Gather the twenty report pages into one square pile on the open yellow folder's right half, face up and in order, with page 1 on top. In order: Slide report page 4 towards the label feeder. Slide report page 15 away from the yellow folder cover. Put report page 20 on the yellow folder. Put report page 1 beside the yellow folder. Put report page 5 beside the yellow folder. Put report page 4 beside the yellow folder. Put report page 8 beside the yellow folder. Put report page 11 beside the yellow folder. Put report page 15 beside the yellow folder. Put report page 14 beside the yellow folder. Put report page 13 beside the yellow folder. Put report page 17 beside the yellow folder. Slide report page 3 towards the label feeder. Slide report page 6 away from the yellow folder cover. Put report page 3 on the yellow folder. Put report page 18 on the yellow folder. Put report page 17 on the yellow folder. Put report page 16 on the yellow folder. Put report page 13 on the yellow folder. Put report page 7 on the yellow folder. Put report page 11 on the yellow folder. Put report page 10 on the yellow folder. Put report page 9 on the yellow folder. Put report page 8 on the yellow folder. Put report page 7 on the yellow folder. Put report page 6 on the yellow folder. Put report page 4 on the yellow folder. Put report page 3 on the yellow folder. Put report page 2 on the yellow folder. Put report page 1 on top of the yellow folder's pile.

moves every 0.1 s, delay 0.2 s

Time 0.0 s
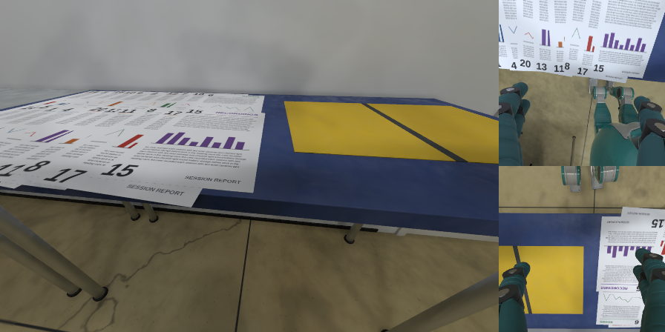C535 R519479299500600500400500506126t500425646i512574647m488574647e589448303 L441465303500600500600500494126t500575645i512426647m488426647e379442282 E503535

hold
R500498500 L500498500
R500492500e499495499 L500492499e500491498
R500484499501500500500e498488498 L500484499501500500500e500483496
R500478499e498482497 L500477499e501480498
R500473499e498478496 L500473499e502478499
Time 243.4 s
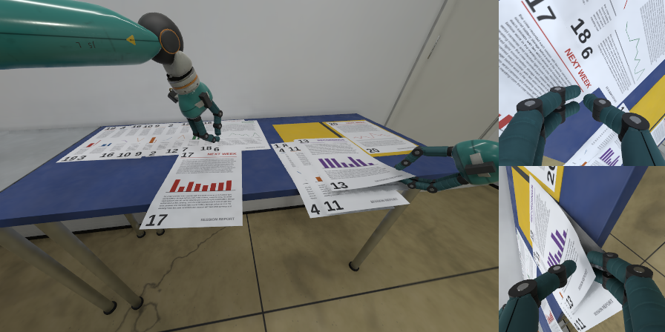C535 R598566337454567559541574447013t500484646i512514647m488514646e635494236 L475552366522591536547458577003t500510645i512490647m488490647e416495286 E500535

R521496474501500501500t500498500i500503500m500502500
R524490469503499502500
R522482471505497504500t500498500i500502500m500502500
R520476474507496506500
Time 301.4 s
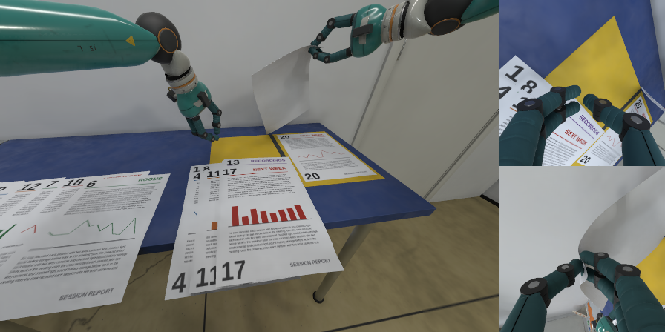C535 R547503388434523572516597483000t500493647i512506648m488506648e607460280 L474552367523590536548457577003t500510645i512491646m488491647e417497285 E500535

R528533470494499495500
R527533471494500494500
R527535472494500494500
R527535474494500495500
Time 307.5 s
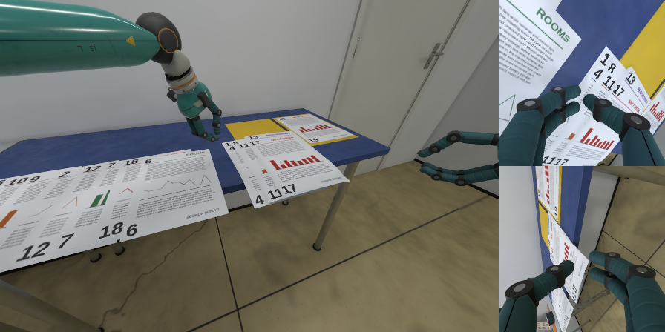C535 R602554332443555561537584460018t500482645i512517647m488517646e634464248 L474552367523590536548457577003t500510645i512491646m488491647e417497285 E500535

B489513493
B493508496
hold
hold
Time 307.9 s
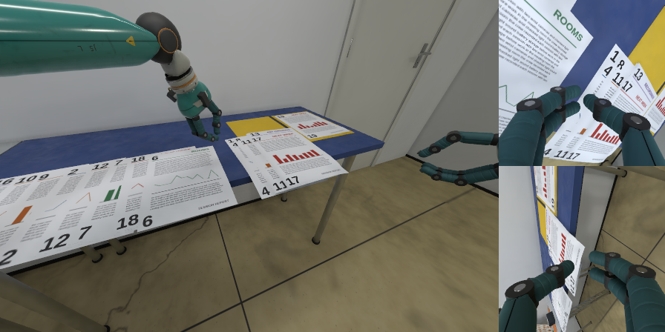C535 R602554332443555561537584460018t500482645i512517647m488517646e634464248 L474552367523590536548457577003t500510645i512491646m488491647e417497285 E500535

hold
hold
hold
hold
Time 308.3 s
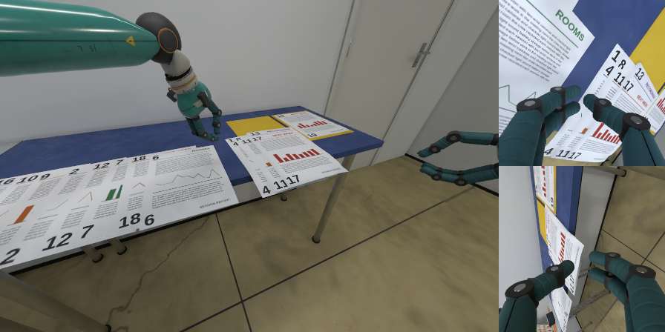C535 R601554332443555561537584460018t500482645i512517647m488517646e633464248 L474552366522591536548458577003t500510645i512491646m488491647e416497285 E500535

hold
hold
R479508495502501501500
R459517489503502502500
R452521486503502503500
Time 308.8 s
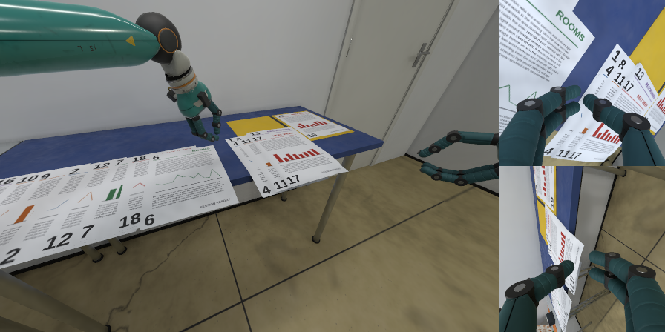C535 R602554332443555561537584460018t500482645i512517647m488517646e634464248 L474552367522590536548457577003t500510645i512491646m488491647e417497285 E500535

R453519487504502503500
R452520487504502503500
R452520487504502503500
R453520487504502502500
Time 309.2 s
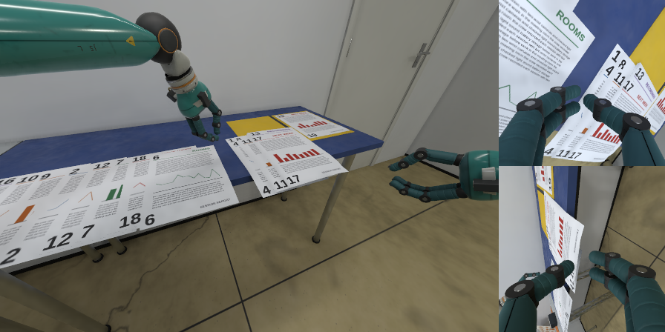C535 R582562327443549565532587463018t500482645i512517647m488517646e635474246 L474552367523590536548457577003t500510645i512491646m488491647e417497285 E500535

R453521487504502502500e490539500
R452521487504502503500e485536507
R453520488504502502500
R452520487504502502500
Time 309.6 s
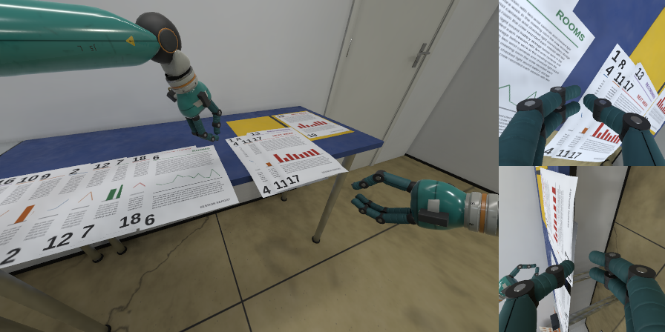C535 R560570321442543570527590467018t500482645i512517647m488517646e632492243 L474552367523590536548457577003t500510645i512491646m488491647e417497285 E500535

R453521487504502503500 L500503499
R453521487504502503500 L502516497
R452520486503501502500e470537505 L503530496
R453520487503501502500e467535504 L502536496
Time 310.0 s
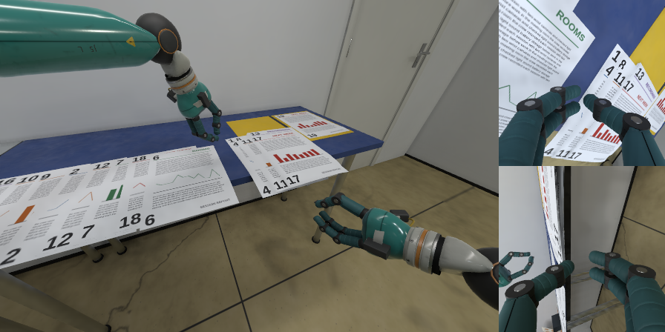C535 R539579315443536574522593472018t500482645i512517647m488517646e623509246 L474552366522590536548457577003t500510645i512491646m488491647e417497285 E500535

R452520488504502503500e463536500 L501535498
R453519491503502503500 L501525499
R454518496502501502500 L500515499
R456515509502501501500 L500507500
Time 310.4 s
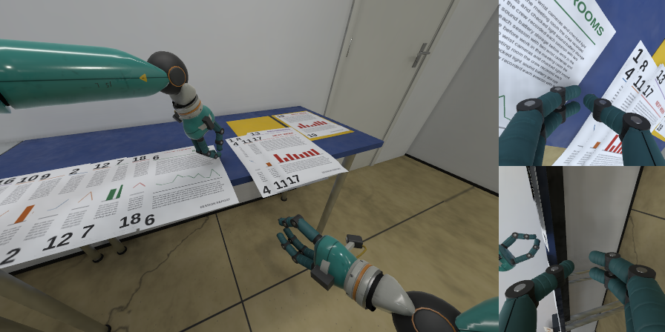C535 R518588310443529577518596477018t500482645i512517647m488517646e608525247 L475566365522591536548458577003t500510645i512491646m488491647e420504283 E500535

R459514521 L500504500
R465508531 Lm500499500
R470504535
R474501536
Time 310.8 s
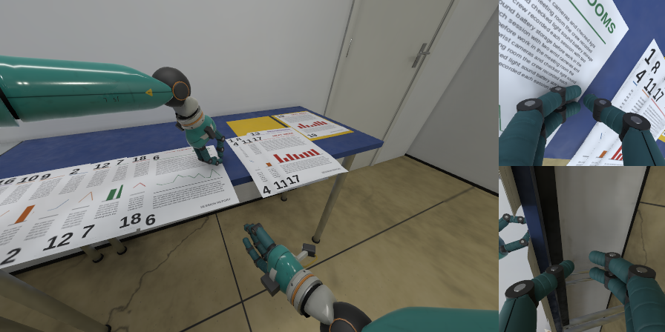C535 R498595313444525579515597479018t500482645i512517647m488517646e589536249 L475571365522590536548457576002t500510645i512491646m488492646e421505282 E500535

R479496533 Li500498501
R488478521e495490516 Lm500498501
R496461507e518486514
R500454501e524484513 Lm500497501
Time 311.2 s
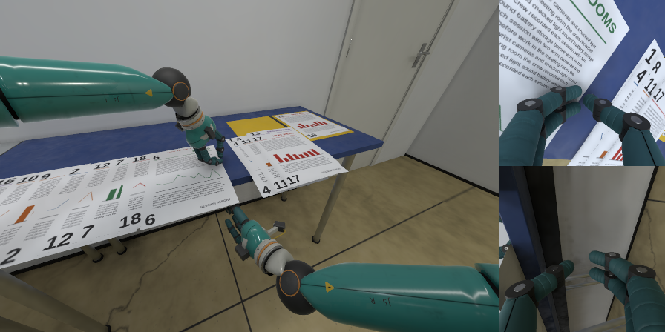C535 R486595328444526578515597479018t500482645i512517647m488517646e574535257 L475571365522591536548457576002t500510645i512492646m488492646e421506282 E500535

R500458500500499500500e521483514 Li500497502
R497471500500493500500 L500501501
R493487497500486500500 Lm500497501
R489496494500482501500
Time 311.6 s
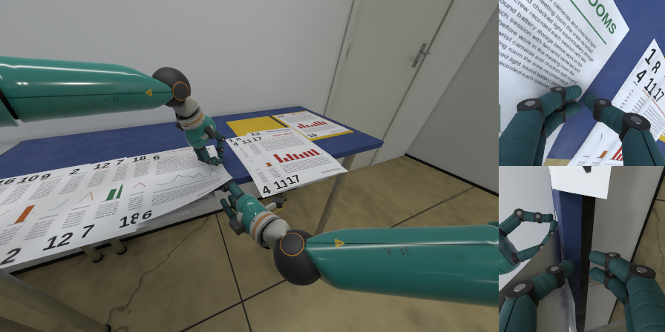C535 R485577330443526578515597479018t500482645i512517647m488517646e582528263 L475571365522590536548457576002t500510645i512492646m488491646e421505282 E500535

R485500491500482501500 Li500496501
R488501493500485500500 Lm500497501
R492501495500487500500
R494501496500489500500e499505494 Li500496502
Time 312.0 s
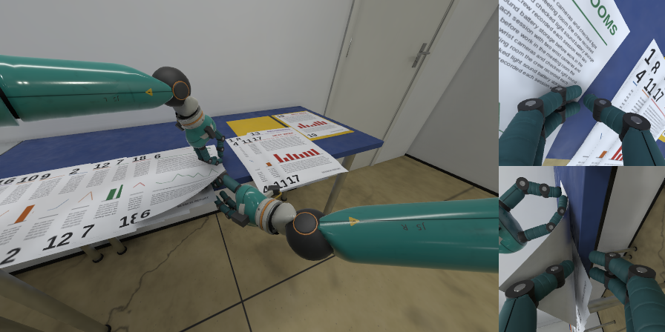C535 R480573327426526562520597483018t500482645i512517647m488517646e586525266 L475571365522590536548457576002t500510645i512492646m488491646e421505283 E500535

R495501497500492500500 Li500496502
Lm500497502
hold
hold
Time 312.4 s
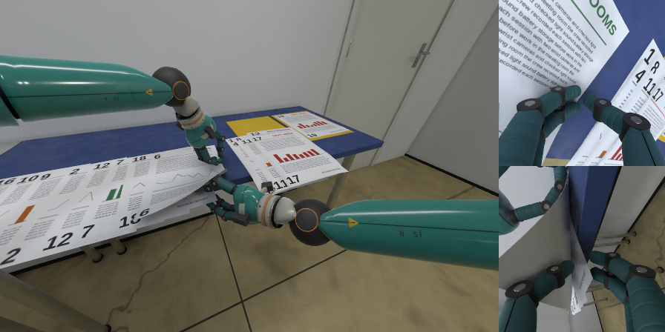C535 R477574325417526550522597487018t500482645i512517647m488517646e585526264 L475571365522590536548457576003t500510645i512491647m488490646e421505282 E500535

hold
Li500496501
Rt500505500i500495500m500496500 Lm500497501
hold
Ri500495500m500496500
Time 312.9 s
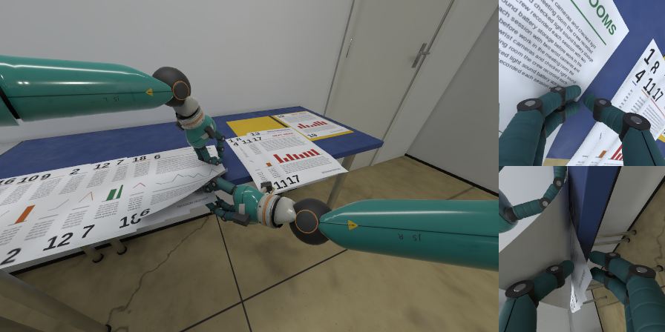C535 R477574325417526549522597487018t500482645i512517647m488517646e585527264 L475571365523590536548457576003t500510645i512491647m488491647e421505282 E500535

Rt500505500i500495500m500495500
Rt500505500i500495500 Li500495502
Ri500495500m500495500
Rt500505500i500495500m500495500
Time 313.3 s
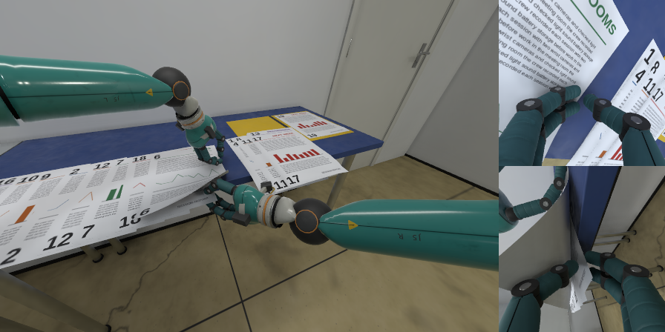C535 R477574325417526549522597487006t500488645i512511647m488511646e585527264 L475571365523590536548457576003t500510645i512491646m488491647e421505282 E500535

Rt500505500i500495500m500495500
R503496494t500505500i500494500m500495500e507498499
R508489482t500506500i500494500m500494500e519492500
R513484472t500502499i500494499m500493499e526485502
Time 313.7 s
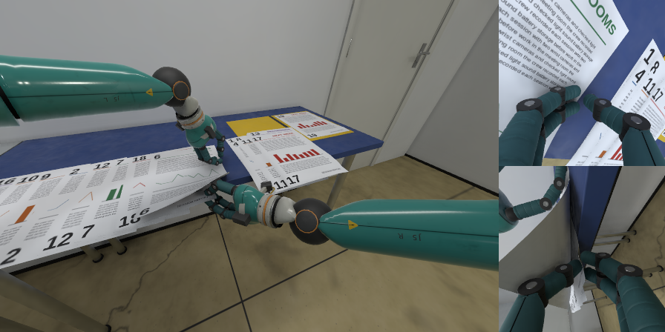C535 R477574324417526549522597487000t500492646i512506647m488507647e585527264 L475571365523590536548457576003t500510645i512491646m488490647e421505282 E500535

R516483463501500501500t500505498i500495498m500496498e530482500
R518482457t500508497i500493497m500494498
R519484453501499502500m500495498
R519485453501499502500 Li500496502
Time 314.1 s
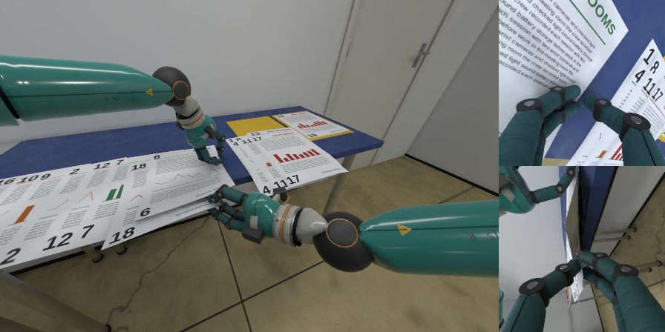C535 R483567310417525550522597488000t500491647i512505648m488506648e596521264 L475571365523590536548457576003t500510645i512490647m488490647e421505282 E500535

R520485452501500502500
R519486451501500503500 Lm500498501
R518489450501499503500
R518490451502499502500e522499471
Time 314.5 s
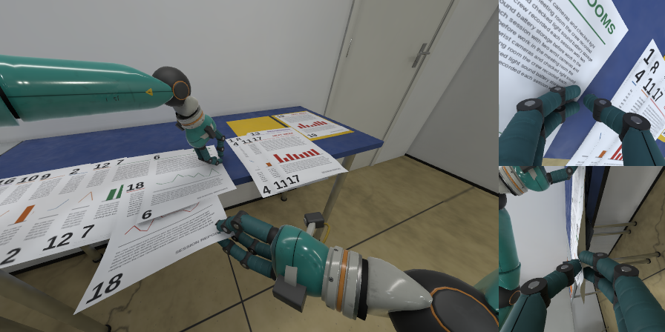C535 R492560289416522550519597489000t500492647i512505648m488506648e609517257 L475570365523590536548457576003t500510645i512490647m488490647e421505282 E500535

R519491451502500502500e521497471
R521491457501500502500
R527488473
R534485489500500501500
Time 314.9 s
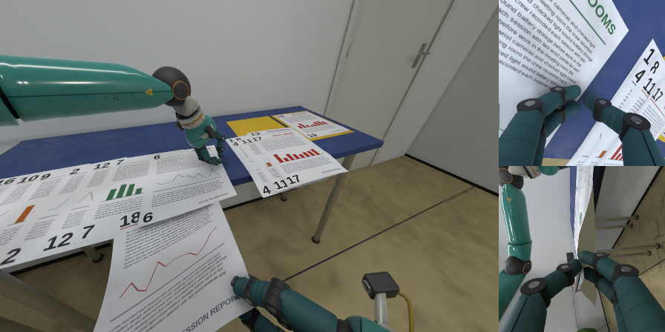C535 R501555267416519550516598491000t500492647i512505648m488506648e619517243 L475570365523590536548457576003t500510645i512491647m488490647e421505283 E500535

R540482506 Lm500498500
R543480518e526450495
R541477524501501501500e521447499
R539474527 Li500495501
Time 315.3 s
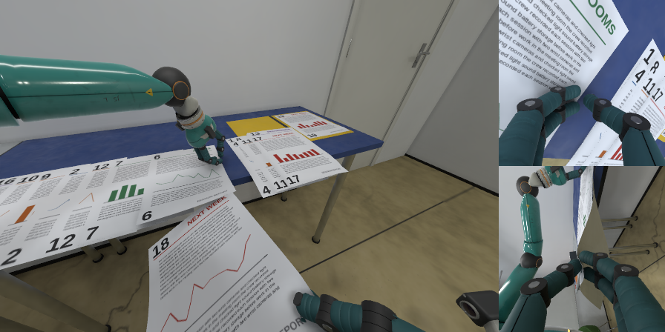C535 R517548265416518550516598491000t500492647i512505648m488506648e631504235 L475571365522590536548457576003t500510645i512491647m488490647e421505283 E500535

R536471528500501501500
R535471528 L500501499m500500501
R533469529500501501500 L500495499m500500501
R531467531500502501500 L499486500
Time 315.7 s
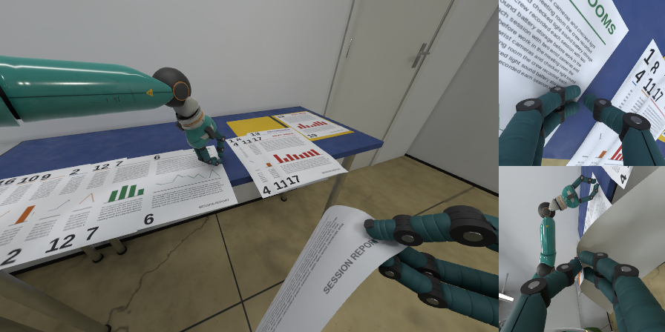C535 R534537277416518552515598491000t500492647i512505648m488506648e638481233 L475571365522590536548457576003t500510645i512490646m488490646e421505282 E500535

R527465531500503500500 L500473502i500500501m500501500
R525463531500504500500 L500465502i500503499
R523463531500504501500 L499465505i500504499m500501499
R522463532500504501500 L499470507
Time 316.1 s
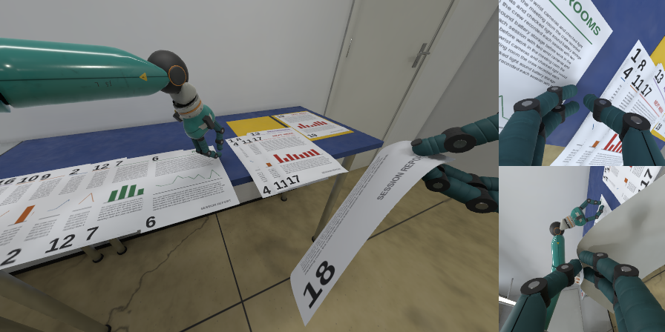C535 R547522290418518554515598491000t500492647i512505648m488506648e640461228 L475562365522590536548457576005t500510645i512487648m488490647e419503283 E500535

R521464533500504501500 L499483505
R518465535500504500500
R515466538500505500500
R512467540500505501500
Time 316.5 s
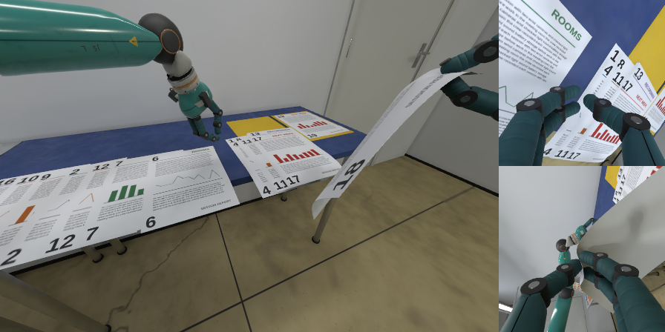C535 R557506305421517559514598490000t500492647i512505648m488506648e639450223 L474552367522590536548457577003t500510645i512490647m488491646e418497285 E500535

R510469541500504501500
R507473543500504500500
R499481546500505500500
R491489548500504501500e493511538
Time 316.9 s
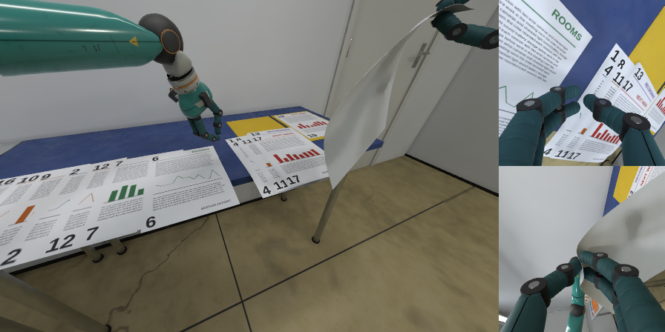C535 R562491323425517564513598489000t500492647i512505648m488506648e638449225 L474552367522590536548457577003t500510645i512490647m488491646e418497285 E500535

R486496550500504501500e490513543
R483498552500504500500
R482502551499504500500
R482498551500503500500
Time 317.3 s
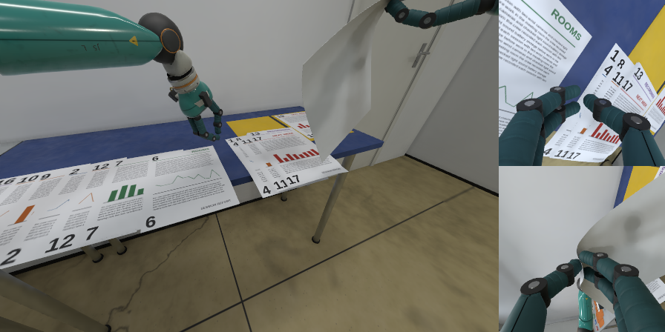C535 R558487345429517568512599488000t500492647i512505648m488506648e635453240 L475552367522591536548458577003t500510645i512490647m488491646e418496286 E500535

R481501551500503500500
R481501551500504500500
R482502550500504500500
R482501551500504500500
